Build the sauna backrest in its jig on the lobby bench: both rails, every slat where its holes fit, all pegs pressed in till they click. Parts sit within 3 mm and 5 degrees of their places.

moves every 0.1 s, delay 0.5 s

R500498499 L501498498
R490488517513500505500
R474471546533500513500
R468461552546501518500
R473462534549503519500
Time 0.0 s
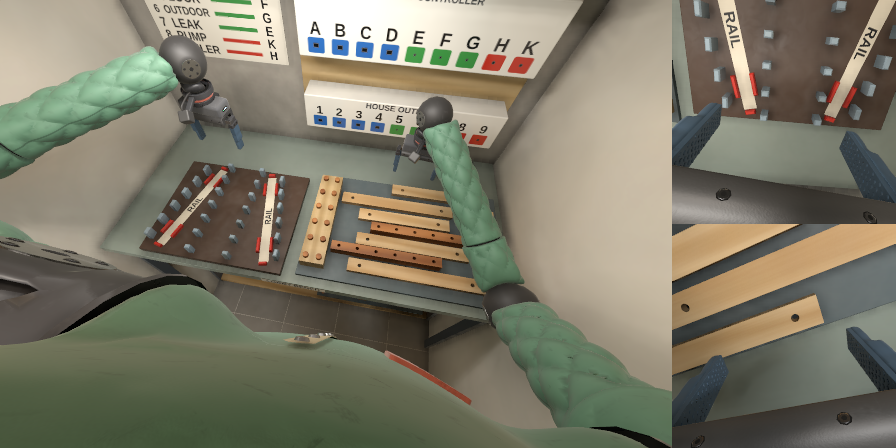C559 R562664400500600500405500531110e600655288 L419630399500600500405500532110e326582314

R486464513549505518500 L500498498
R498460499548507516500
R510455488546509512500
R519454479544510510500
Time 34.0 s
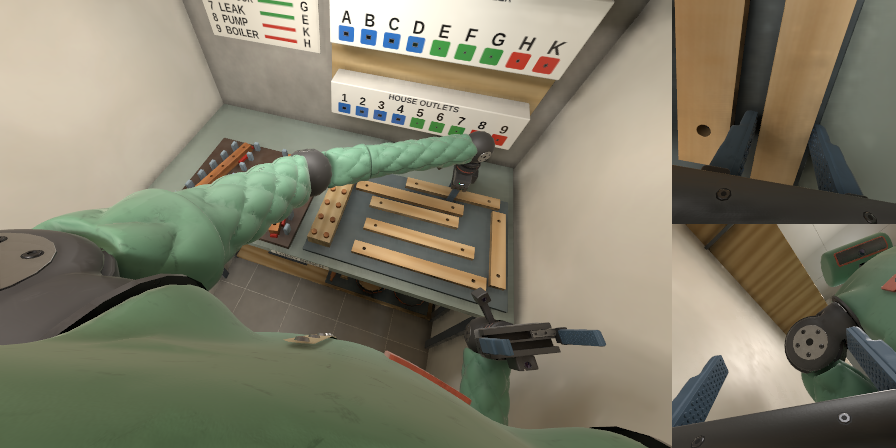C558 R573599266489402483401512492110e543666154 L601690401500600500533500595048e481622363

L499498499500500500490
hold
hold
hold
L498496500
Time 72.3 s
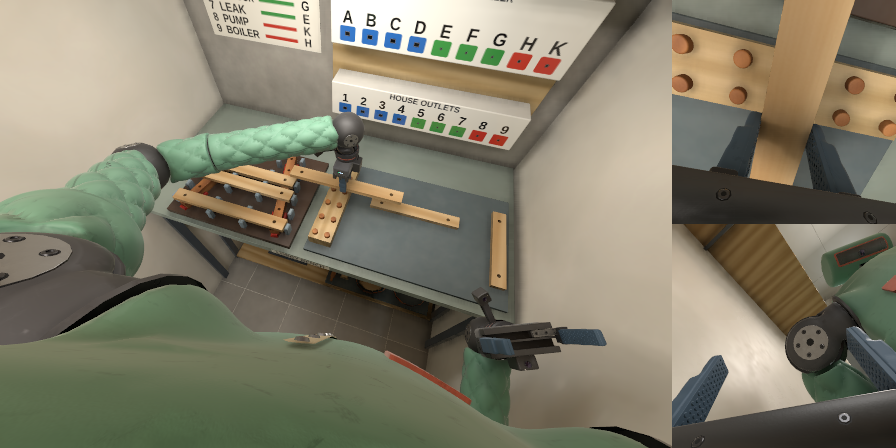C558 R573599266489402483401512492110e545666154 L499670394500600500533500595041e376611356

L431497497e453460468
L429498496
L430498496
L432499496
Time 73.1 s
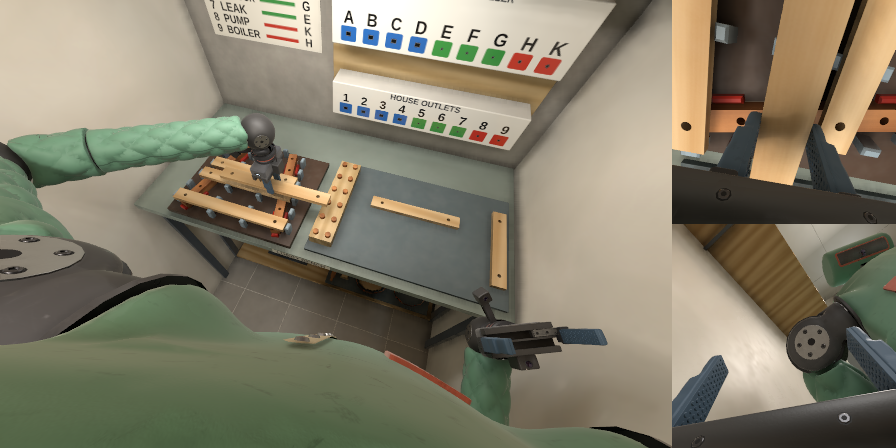C558 R574599266489402483401512492110e546666155 L442670392500600500533500595041e334582330

hold
L500499499
hold
hold
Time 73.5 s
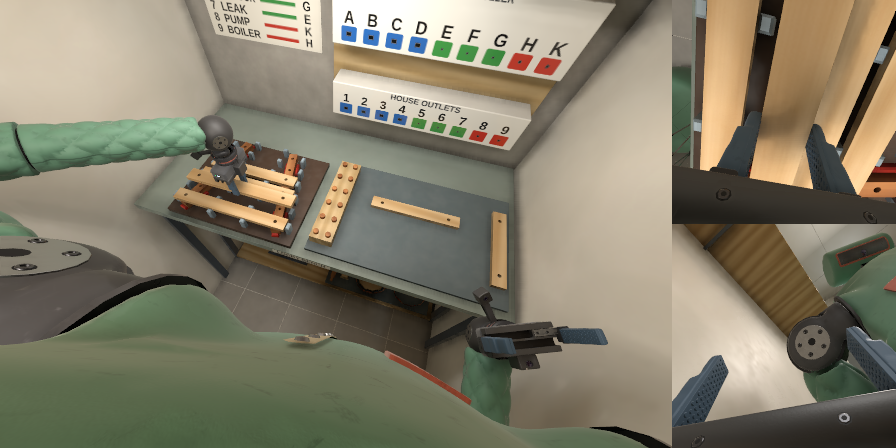C558 R575599266489402483401512492110e547666155 L419672392500600500532500595041e326571321

hold
hold
L501498499
hold
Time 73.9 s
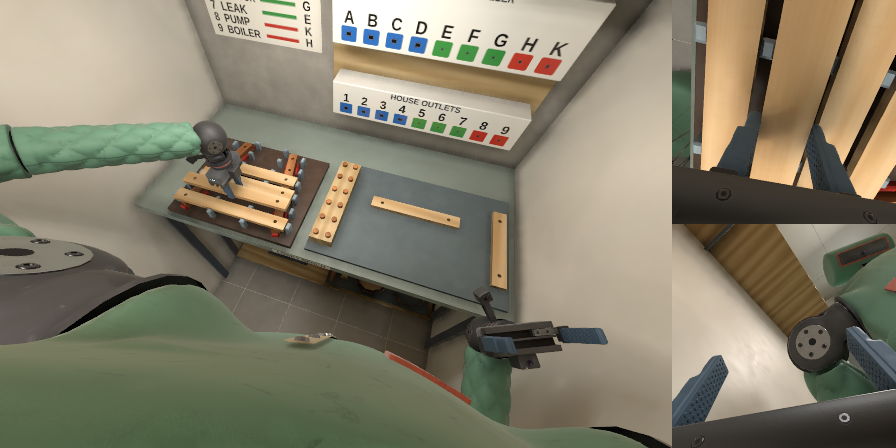C558 R575599266489402483401512492110e546666155 L417675392500600500532500595041e326571320

hold
L502503498
L502509498501501500500
L502511499
L501509499
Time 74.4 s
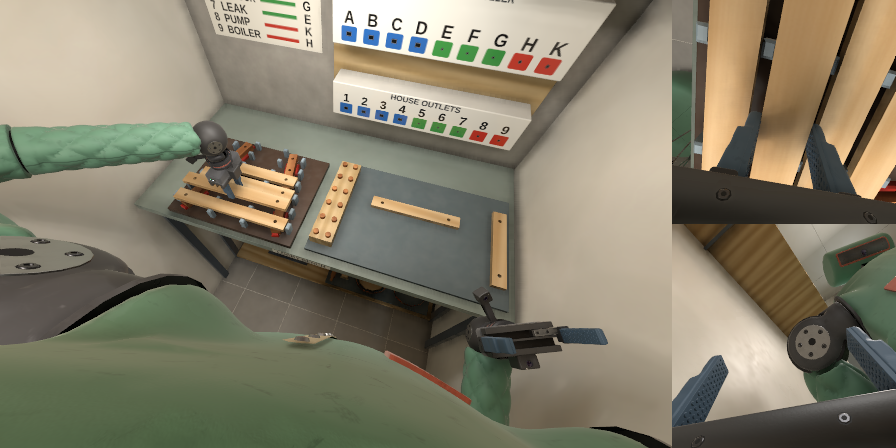C558 R575599266489402483401512492110e546666155 L417674392500600500532500595041e326571320

L501508499
L500507498
hold
L501501498
hold
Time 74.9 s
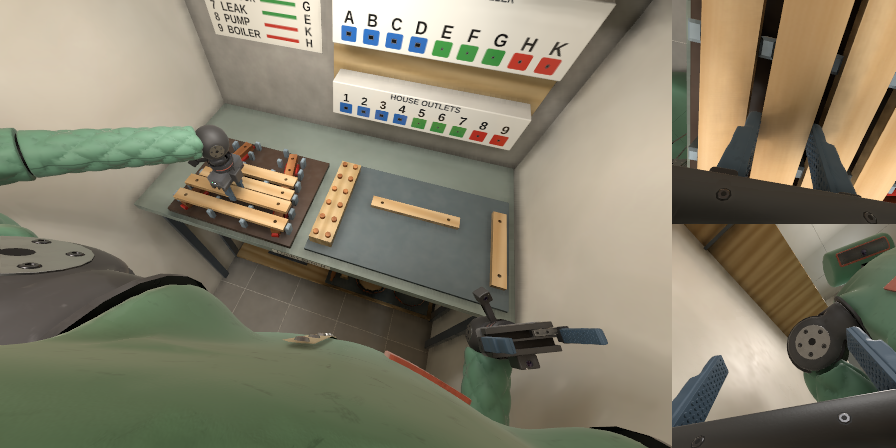C558 R575599266489402483401512492110e546666155 L417678392500600500533500594041e326574321

hold
L501499499500500499510
L501499499500500499507
hold
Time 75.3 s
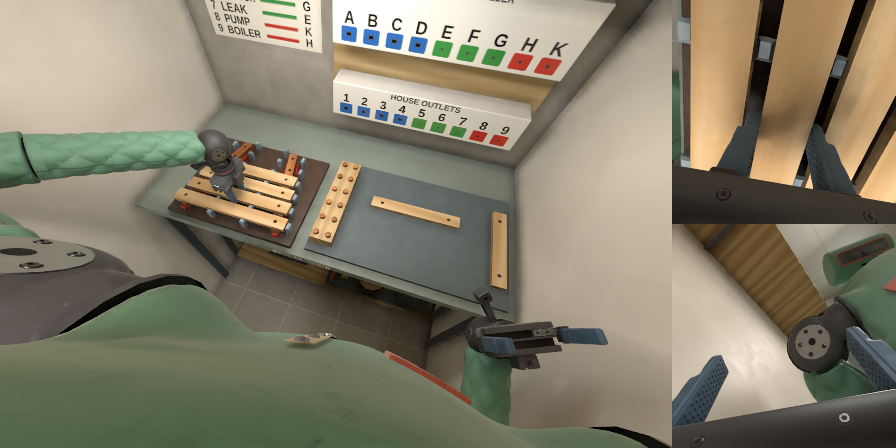C558 R575599266489402483401512492110e546666155 L417681392500600501533500594041e327575321

hold
hold
hold
hold
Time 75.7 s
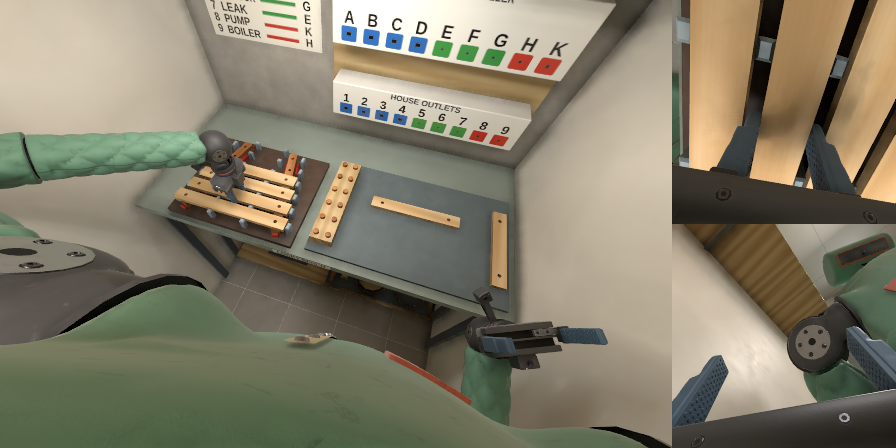C558 R575599266489402483401512492110e546666155 L417681392500600500533500594050e327575321

hold
L501497498
L501490498
L503482499
L517475499
L535474498
L552481497
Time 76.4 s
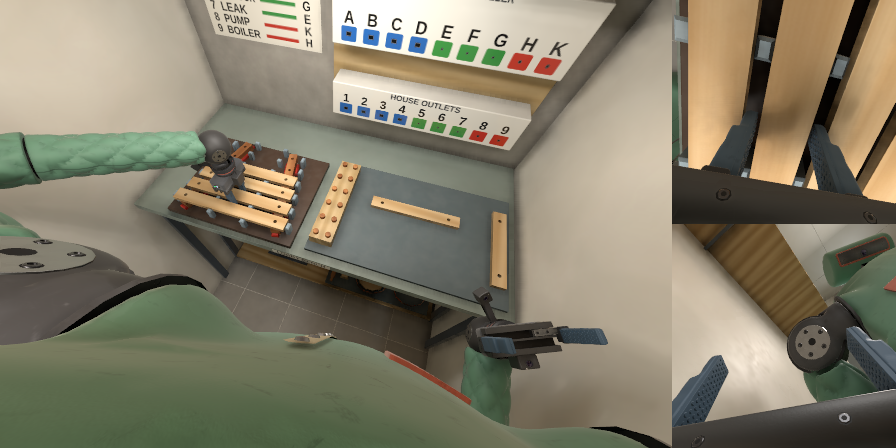C558 R575599266489402483401512492110e546666155 L417681392500600500533500594048e327575321

L563490497e528533530
L567497497e535538534
L568498497e538538534
L569498496
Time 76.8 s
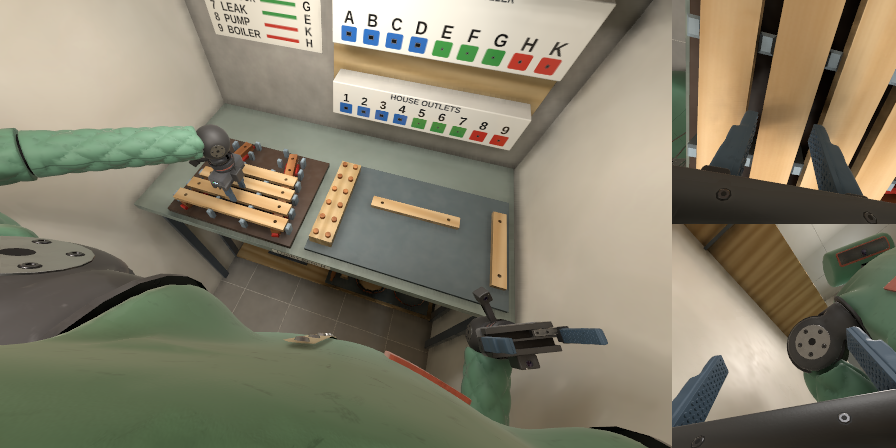C558 R575599266489402483401512492110e547666155 L422674392500600500533500594048e328575323

L566498496500499500500
L568498496
L569498496
L568497497
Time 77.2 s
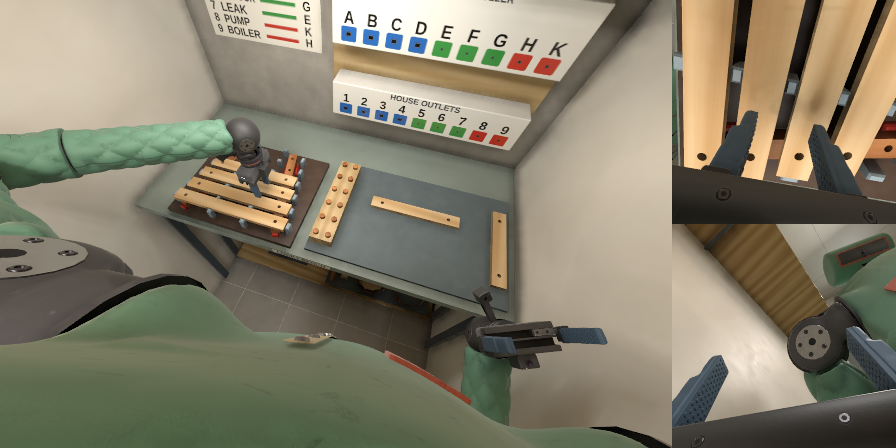C558 R575599266489402483401512492110e546666155 L447671391500600500533500594048e341590335

L566498496
L568498496
L568498496e560521525
L567498496
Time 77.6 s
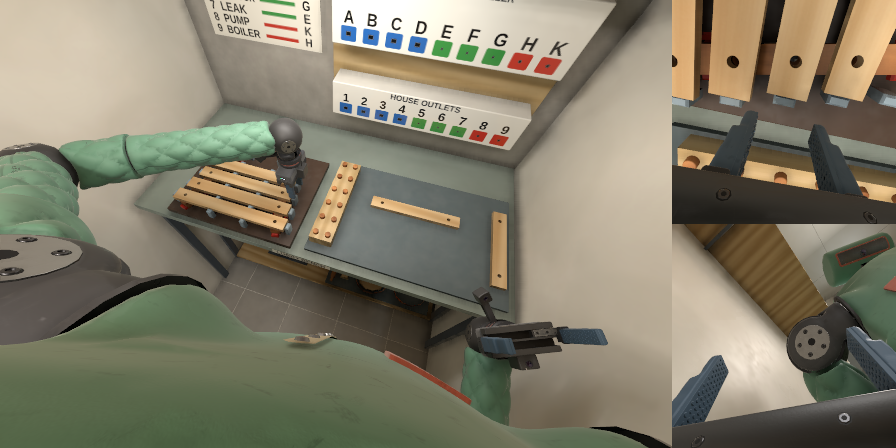C558 R574599266489402483401512492110e546666155 L474671390500600500532500595048e360605348

L568497497
L567498497500499500500
L567499496
L560504496
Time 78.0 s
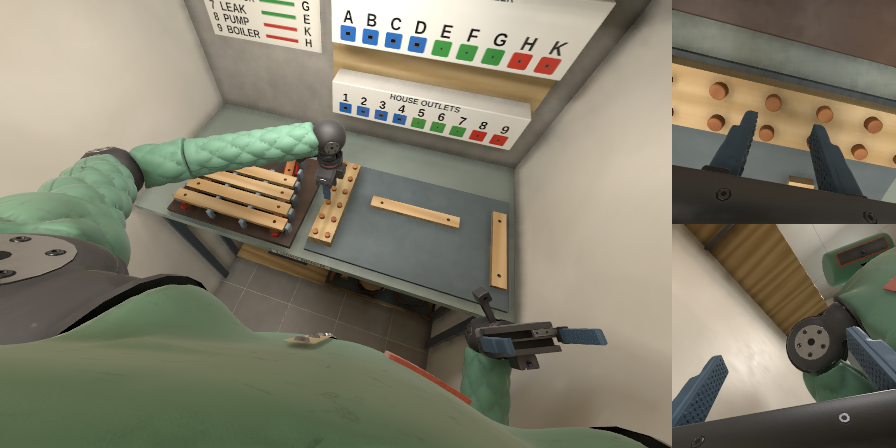C558 R574599266489402483401512492110e545666155 L501670388500600500532500595048e383615358

L552509497
L531513498
L513515498
L501511499
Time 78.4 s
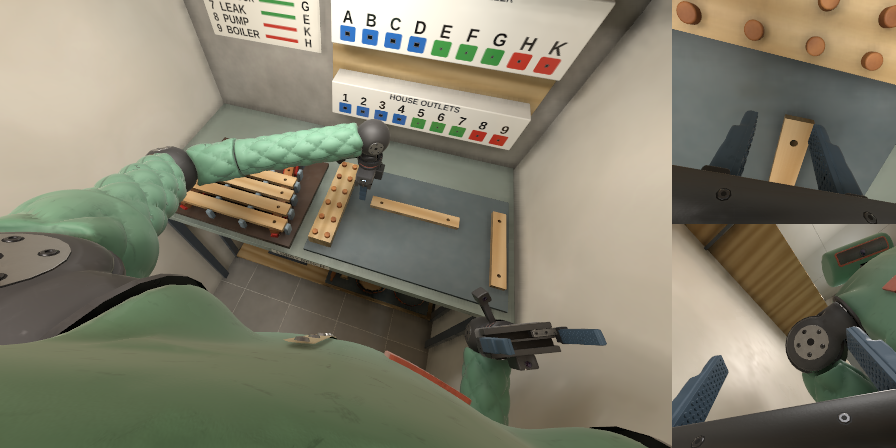C558 R573599266489402483401512492110e545666154 L529670387500600500531501595048e409622365

hold
hold
hold
hold
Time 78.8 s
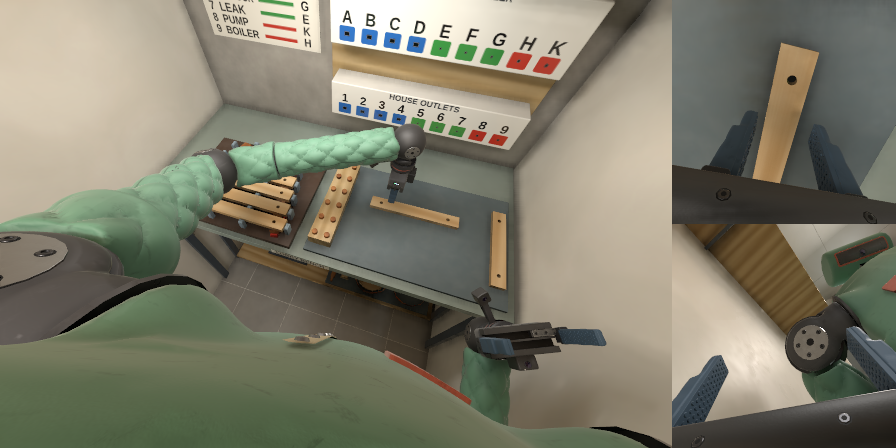C558 R573599266490402483401512492110e544666154 L546675386499600500531501595048e422626366

hold
L499499499
L498499499
hold
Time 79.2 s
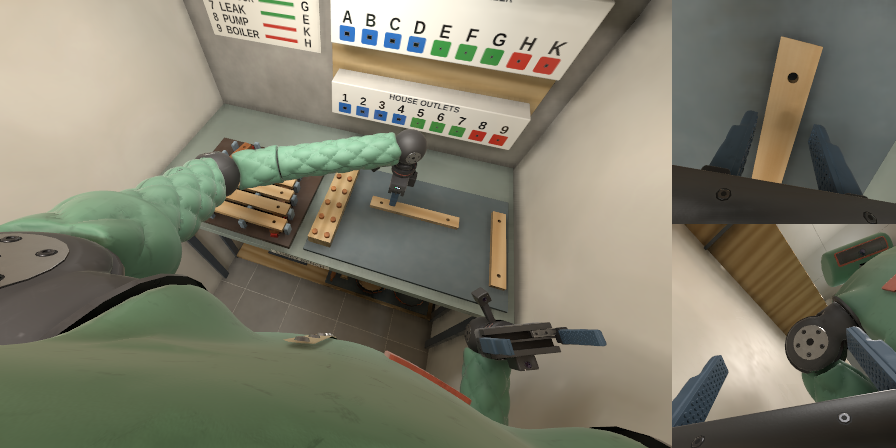C558 R573599266489402483401512492110e544666154 L547677387500600500532500595048e423626366

hold
hold
L509500497
L520502493
L535506488
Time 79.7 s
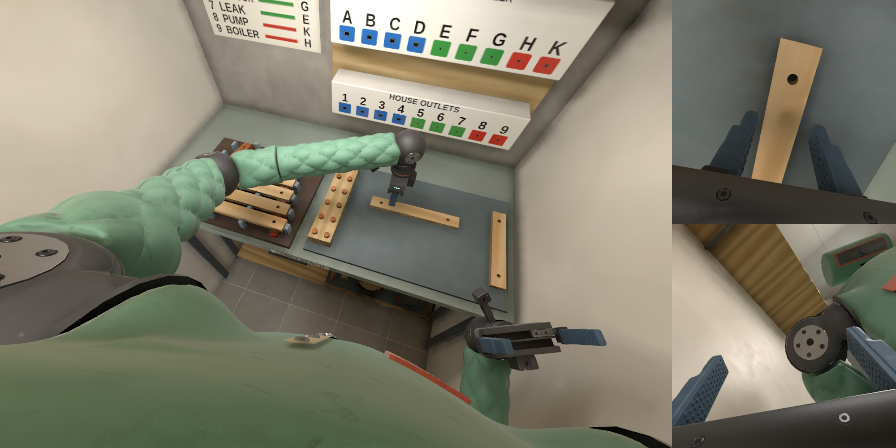C558 R573599266489402483401512492110e544666154 L546677387500600500531500595048e422626366

L544510485
L537517487
L524523491
L509524495
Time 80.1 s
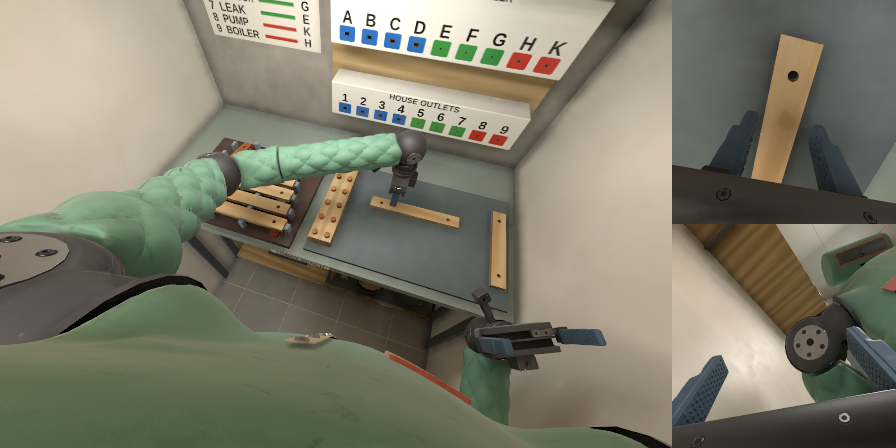C558 R573599266489402483401512492110e545666154 L550678386500600500531500595048e426627366

L502518498
L498510500
hold
hold
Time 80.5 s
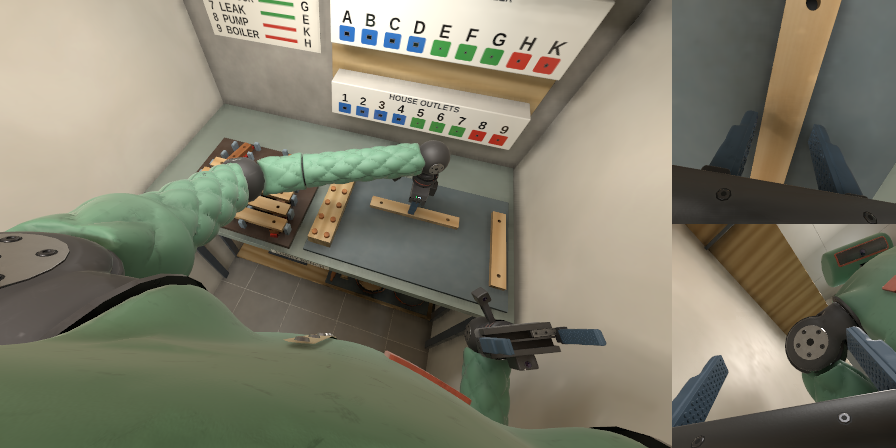C558 R573599266490402483401512492110e544666154 L564685381499600500532500595048e439631364

hold
L500498499500500500460
L500498499500500500460
L499498499500500499460
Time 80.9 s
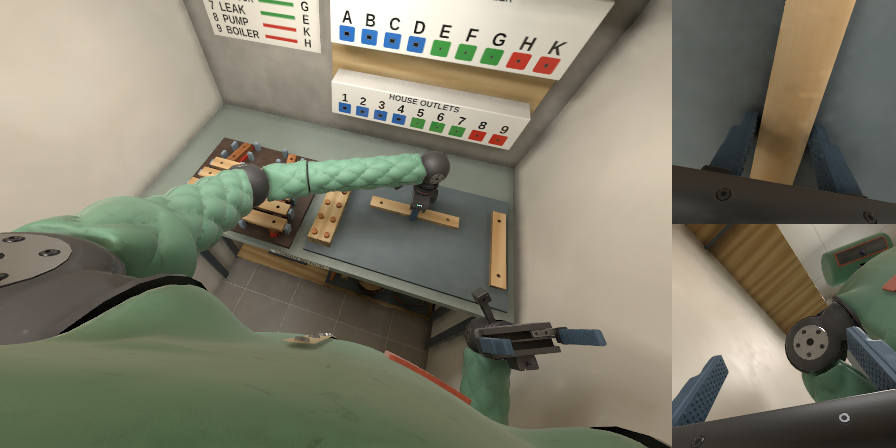C558 R573599266489402483401512492110e544666154 L565690381500600500531500595048e440633363

L499499499500500499460
L499499499500500500490
L500499499500500500490e502497503
L500499499500500500490
hold
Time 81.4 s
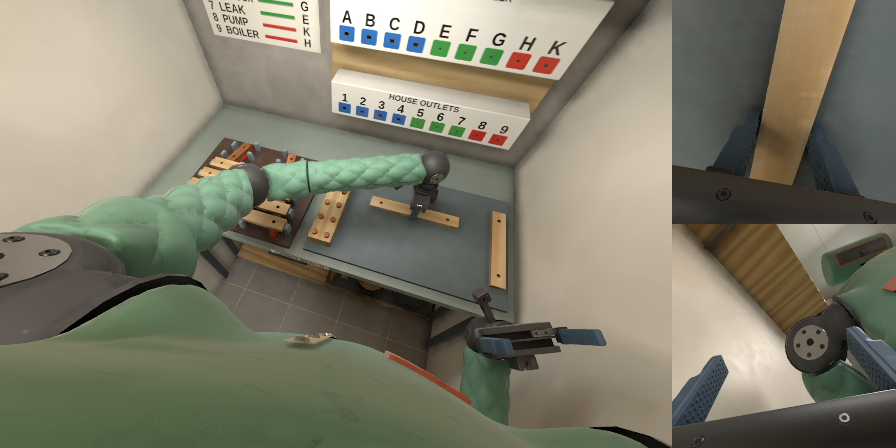C558 R573599266489402483401512492110e544666154 L565690381500600500531500595041e440633363

hold
hold
L499494499
L499486499
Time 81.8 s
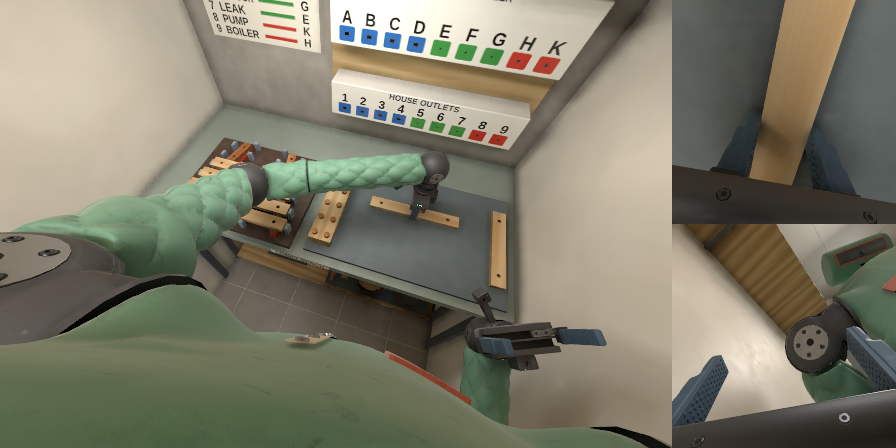C558 R573599266489402483401512492110e544666154 L565690381500600500532500595041e440632363

L496472501
L492457503
L478454508
L458463515
L441480520
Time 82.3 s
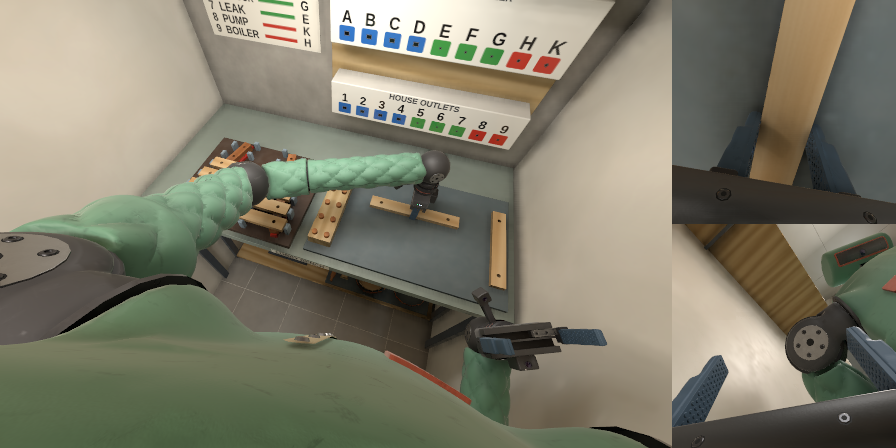C558 R573598266489402483401512492110e544666154 L565688381500600500532500595041e440631364

L434490523
L433496523
L435498523
L436498523
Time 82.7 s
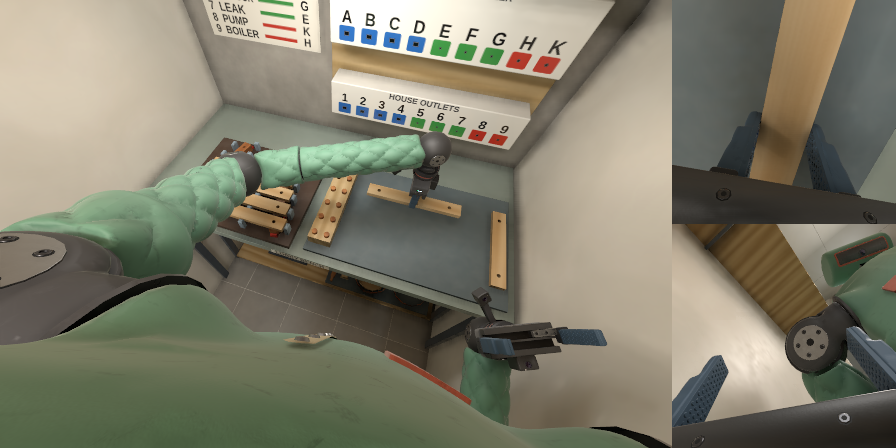C558 R573599266489402483401512492110e544666154 L556672384500600500532500595041e431625368

L435498523e446481491
L436498523500501500500
L436498523
L435498523
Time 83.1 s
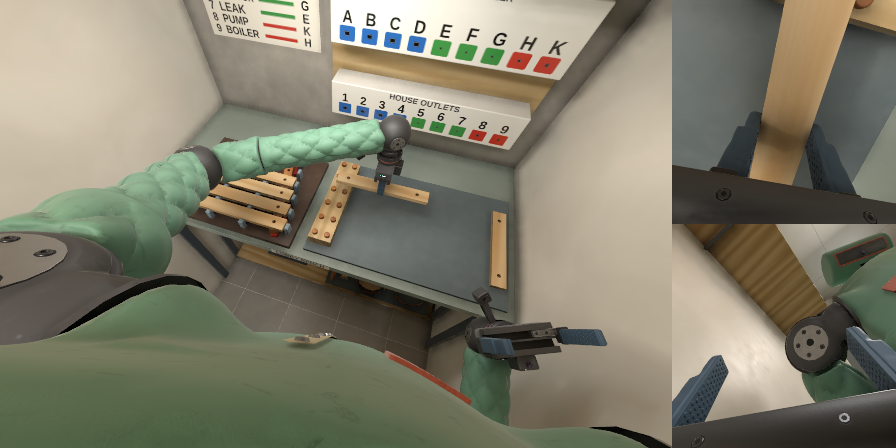C558 R573598266489402483401512492110e545666154 L530670394500600500532500595041e407620366

L436498522
L436498523
L435498523
L435497523
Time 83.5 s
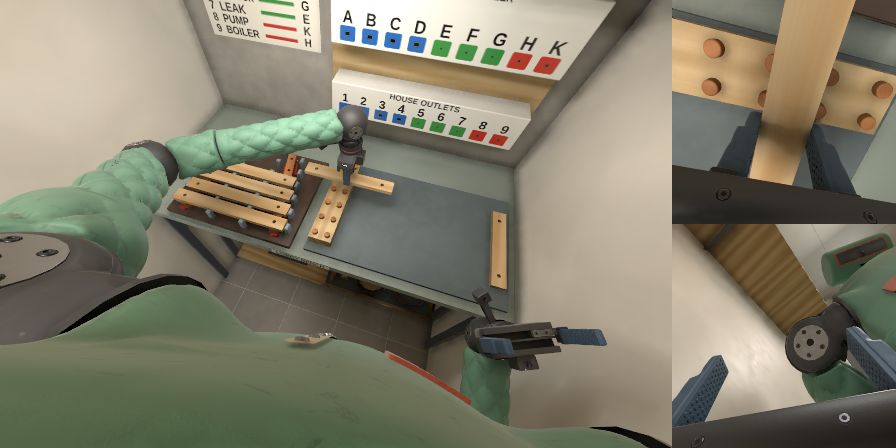C558 R573598266489402483401512492110e545666154 L503670404500600500532500595041e384612361

L435497523501500501500e465476483
L435497523
L436497523
L438500521
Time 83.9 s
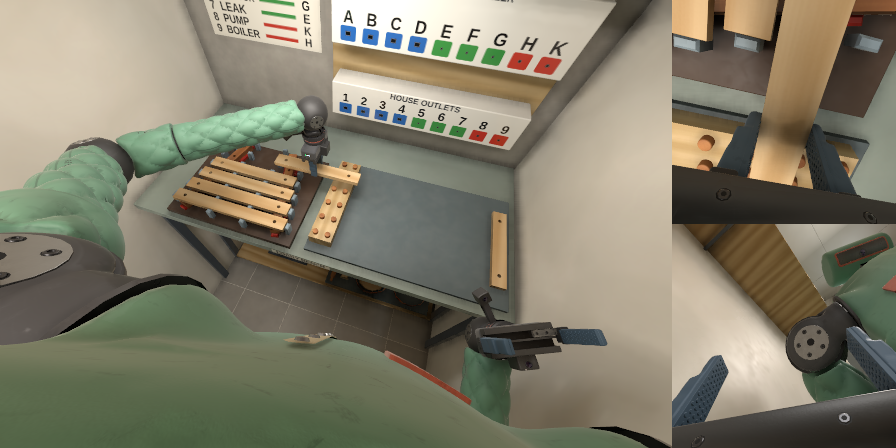C558 R574598266489402483401512492110e545666154 L477670414501600499532500595041e366604354

L443501520
L456506515
L474511509
L489510503
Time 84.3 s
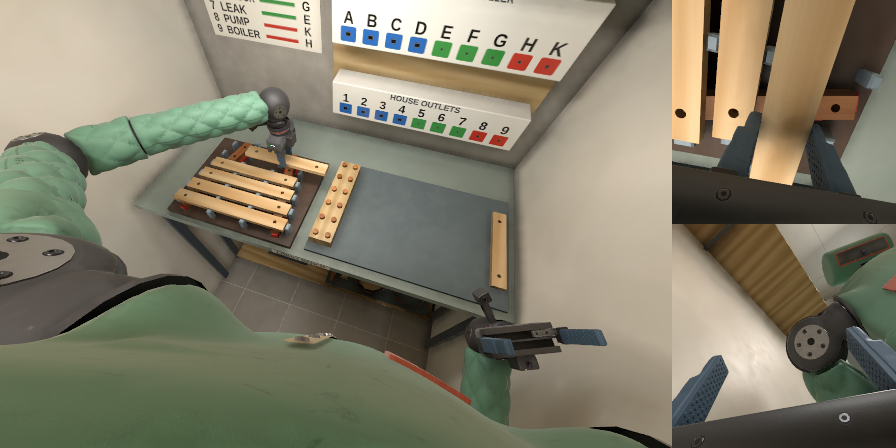C558 R574599266489402483401512492110e546666154 L449670424500600500533500595041e352595346

L497504500
hold
hold
hold
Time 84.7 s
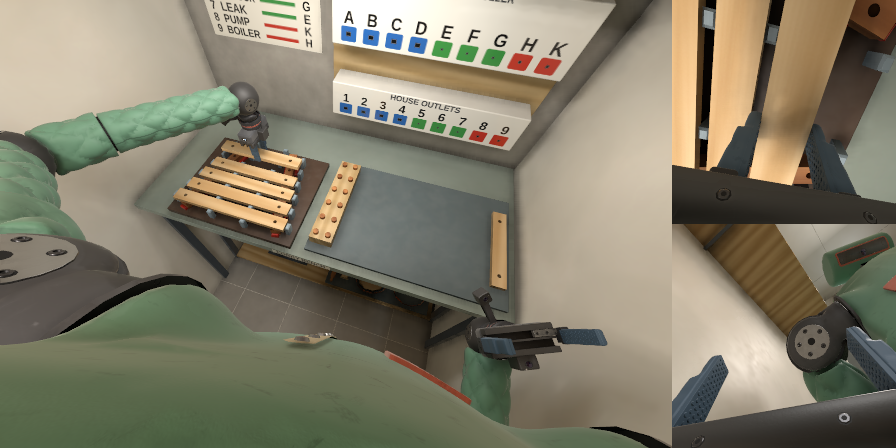C558 R574599266489402483401512492110e546666155 L431673431500600500532500595041e347591341

hold
L501498499
L502498499
hold
hold
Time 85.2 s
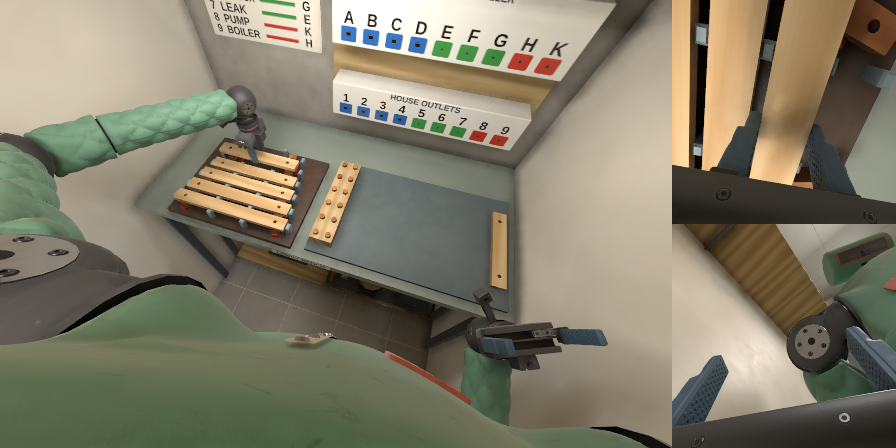C558 R574599266489402483401512492110e546666154 L430675431500600500532500595041e346592341

hold
L501503498
L501508498
L501511499
L501509499
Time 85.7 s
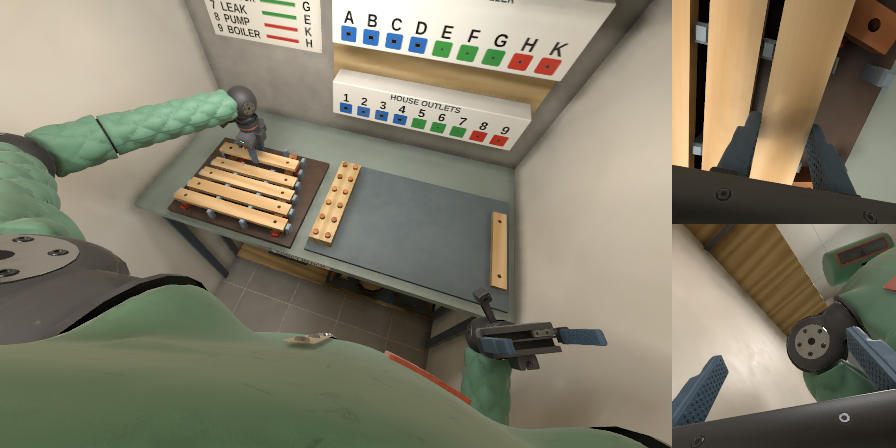C558 R574599266489402483401512492110e546666154 L430675431500600500532500595041e346592341

L501508498
L501506498
L501503499
hold
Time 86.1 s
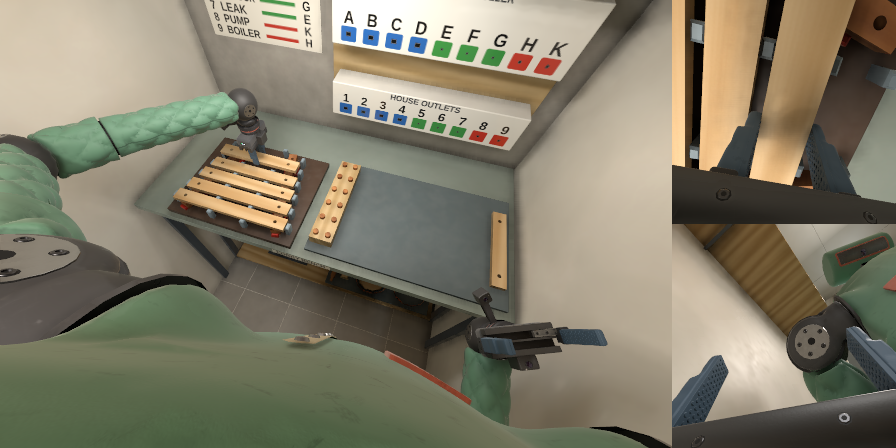C558 R574599266489402483401512492110e546666154 L430678431500600500532500595041e347593341

hold
hold
L501499499500500500510
L501499499500500500507
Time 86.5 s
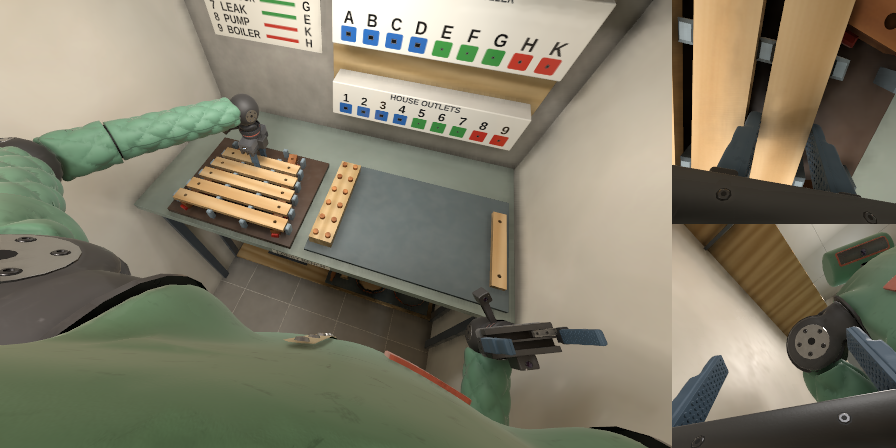C558 R574599266489402483401512492110e546666154 L430681431500600500532500595041e348594341

hold
hold
hold
hold
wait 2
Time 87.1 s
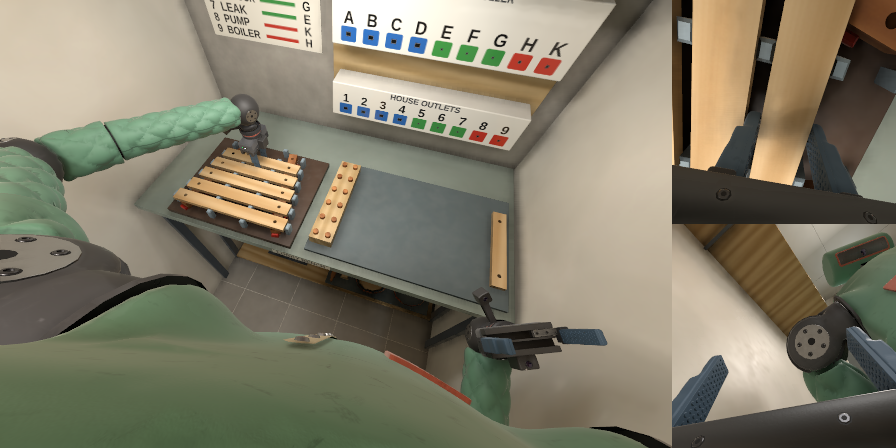C558 R574599266489402483401512492110e546666155 L431682431500600500532500595048e348595341

L501493499
L501485499
L510477495500498500500
L527473488500494500500e505498507
L545477481500490500500e513505512
L558487476500487500500e522514516
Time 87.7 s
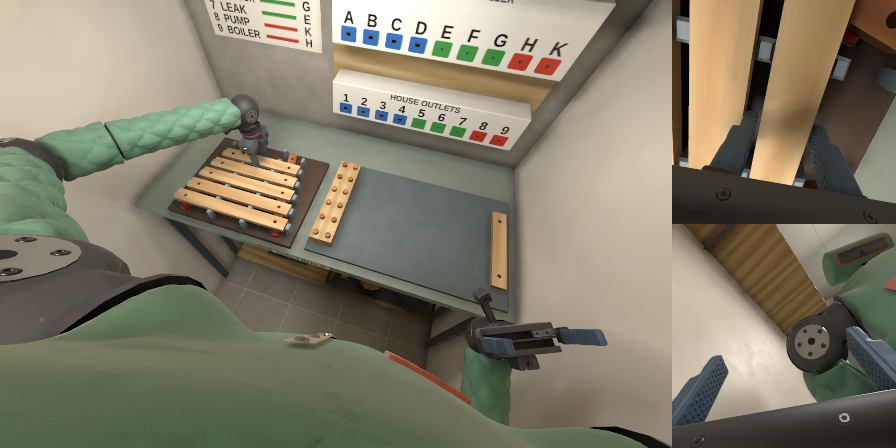C558 R574599266489402483401512492110e546666154 L431681431500600500532500595048e348594341

L566496473499486500500e528521517
L567499472499485500500
L566498473499485500500
L566498472499485500500
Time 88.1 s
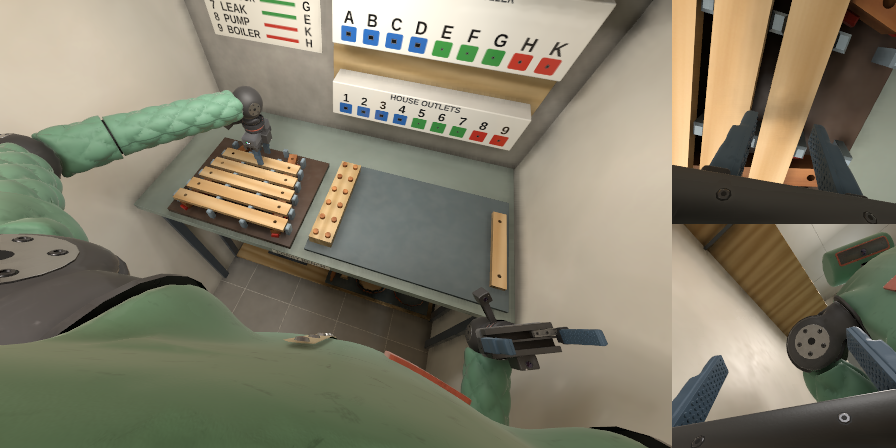C558 R574599266489402483401512492110e546666155 L440672428500600500525500597048e349593343

L567497473499485500500
L566498473500485500500
L565498473500485500500
L565498473500485500500e547524515
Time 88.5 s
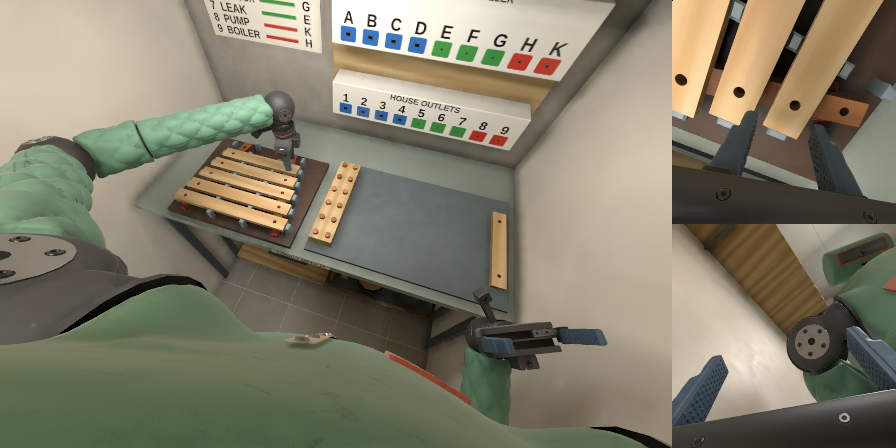C558 R574599266489402483401512492110e546666154 L466671417500600499504501600048e361602350

L566498473499486500500
L564498474499486500500
L565498473499485499500
L565498473500485499500
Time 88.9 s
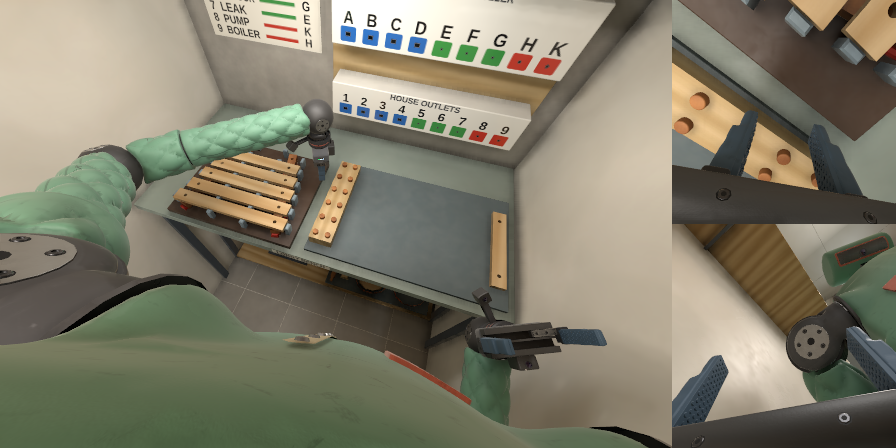C558 R574599266489402483401512492110e545666154 L493671406500600499483502598048e378614356

L567498472500485500500
L565498473500485500500
L567498473500485499500e563517501
L565499474500486499500
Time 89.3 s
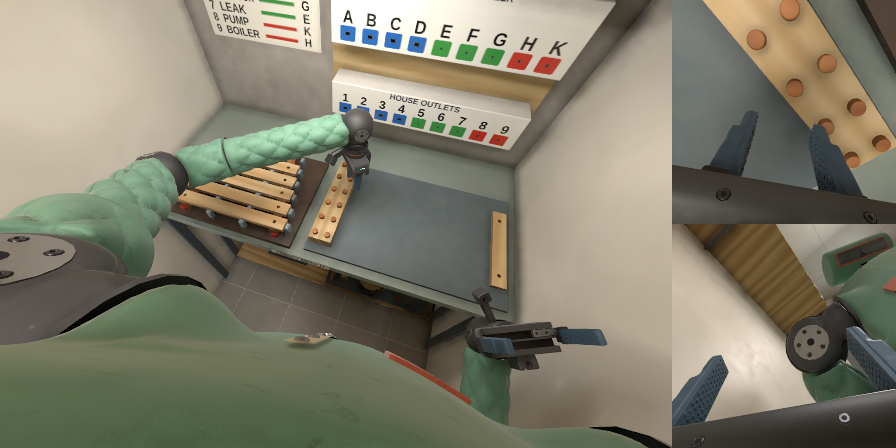C558 R574599266489402483401512492110e545666154 L519671395501600497462503593048e399623361

L566498473500486500500
L565498473500485500500
L566498473500485499500
L565498473500485499500
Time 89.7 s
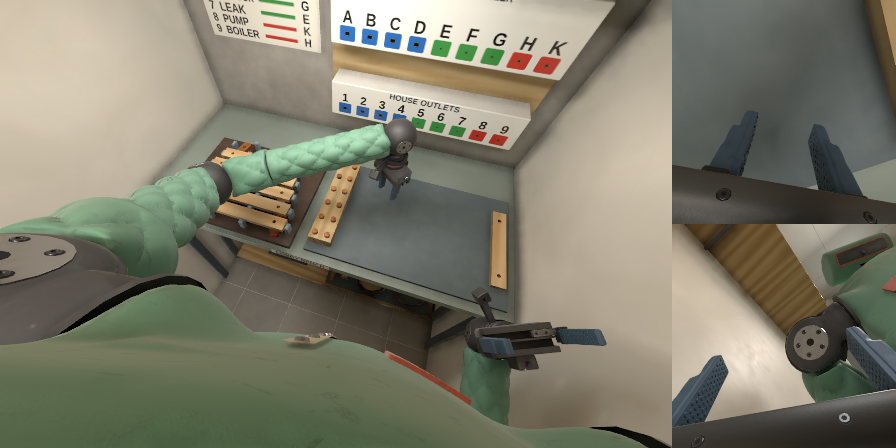C558 R573599266489402483401512492110e544666154 L546670385502600497443503582048e423632362

L564498474500485499500e564504486
L565498473500485499500e564501484
L565498474500485499500e564499481
L563498474500486499500e562498479
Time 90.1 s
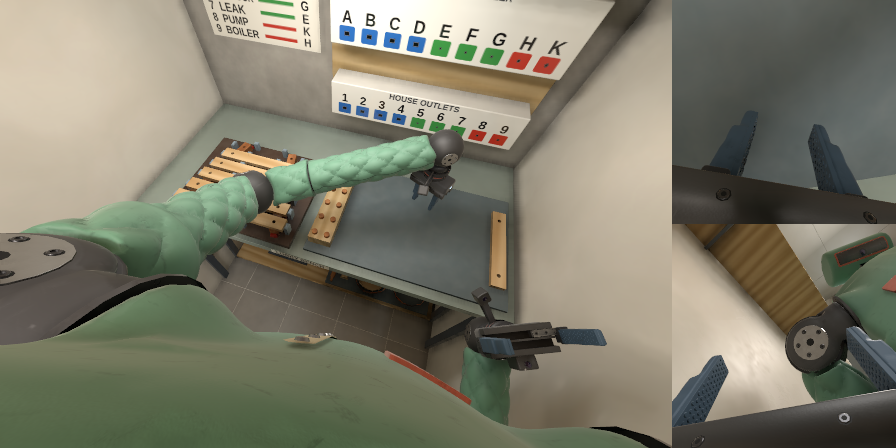C558 R573599266489402483401512492110e544666154 L574670374502600497427504568048e449638358

L561498474500486499500e560496478
L558500476500486499500e557494477
L546504481500489499500
L527508489501494499500
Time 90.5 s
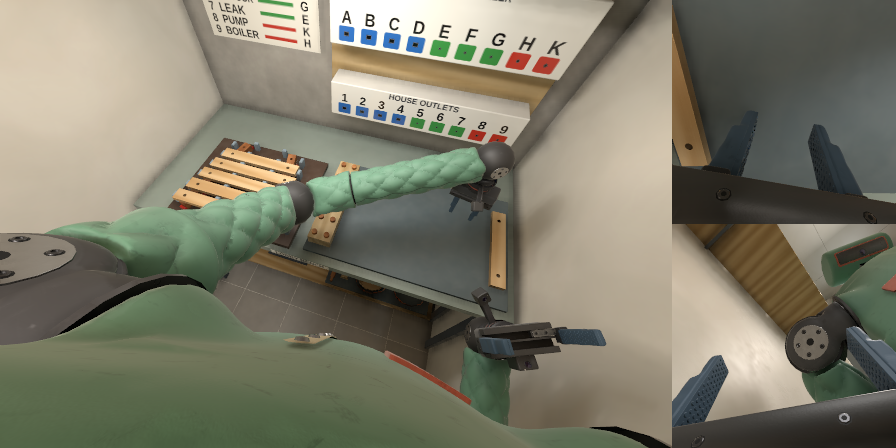C558 R573599266490402483401512492110e544666155 L600670363503600497414504551048e475639351

L511508495501497499500
L502504498
hold
hold
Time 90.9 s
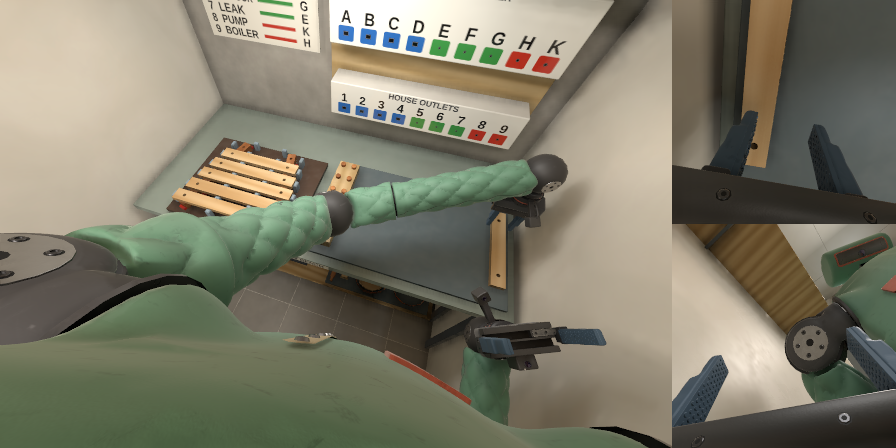C558 R573599266490402483401512492110e543666155 L624671354504600497406505534048e497637342

hold
hold
hold
L497498500
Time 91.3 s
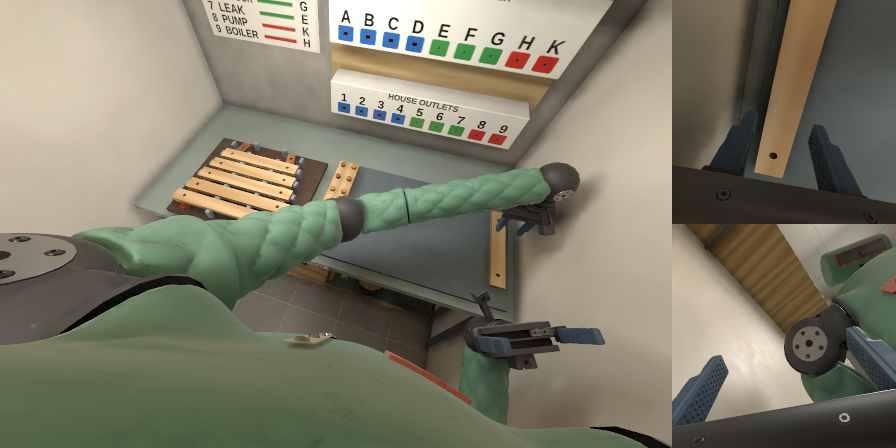C558 R572598266489402483401512492110e543666155 L627674353505600498405505532048e500637340

hold
hold
hold
hold
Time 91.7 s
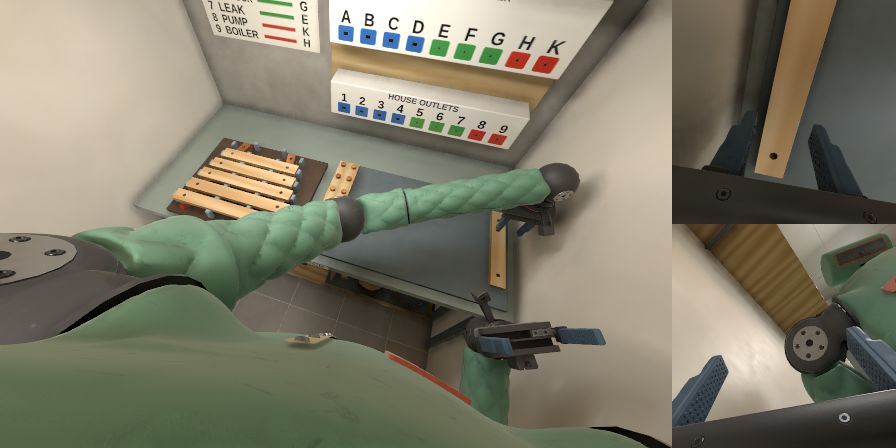C558 R573599266489402483401512492110e543666155 L627674353505600498405505532048e500637340

L497505494500500500504
L495513488
L494525485
L495531487
L496531491
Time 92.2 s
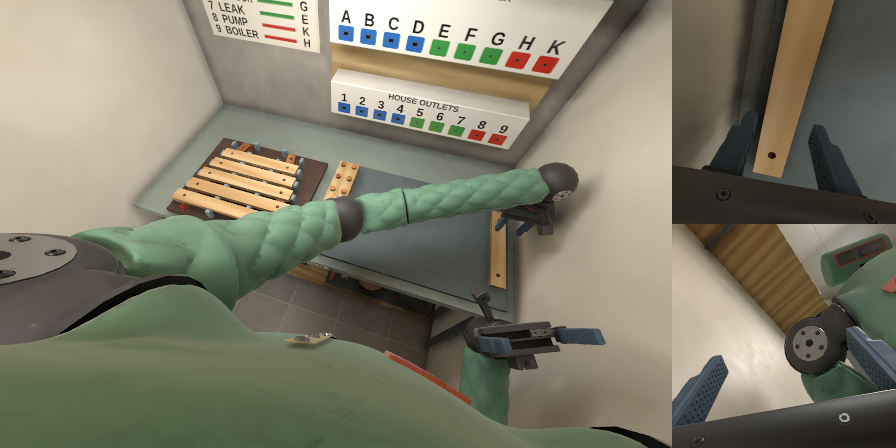C558 R573599266489402483401512492110e543666155 L627674353505600498405505532048e500637340

L498523496
L499511500
L499503499
hold
